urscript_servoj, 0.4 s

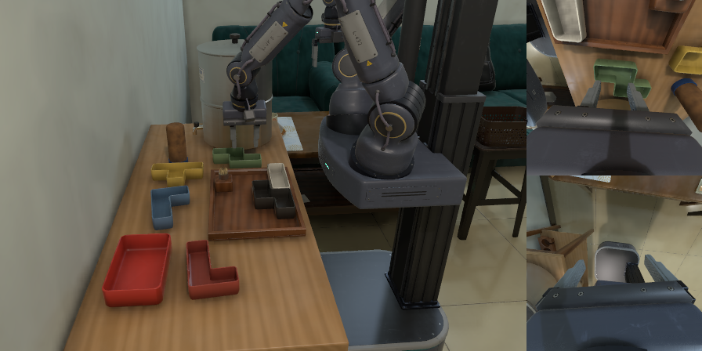R joints 19 -38 -36 125 -35 73 32, 73 -443 181, 0 1 -100, -98 -21 0, 110. L joints -30 35 -9 110 -1 38 114, 402 19 76, 0 -24 -97, 100 1 0, 48. Torso joints 431. Base. Camera 438 1136 556, -7 -88 -46, -100 8 0
servoj([0.3395, -0.6578, -0.6295, 2.1730, -0.6036, 1.2728, 0.5517]) # right
rq_move(0) # right
servoj([-0.5181, 0.6068, -0.1518, 1.9268, -0.0158, 0.6548, 1.9847]) # left
rq_move(143) # left
set_torso([0.431])
set_base([0.000, 0.000, 0.0000])

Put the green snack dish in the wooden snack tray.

servoj([0.3393, -0.6568, -0.6294, 2.1724, -0.6033, 1.2730, 0.5520]) # right
servoj([-0.5134, 0.6177, -0.1503, 1.9289, -0.0137, 0.6375, 1.9798]) # left
set_base([0.000, 0.000, -0.0005])
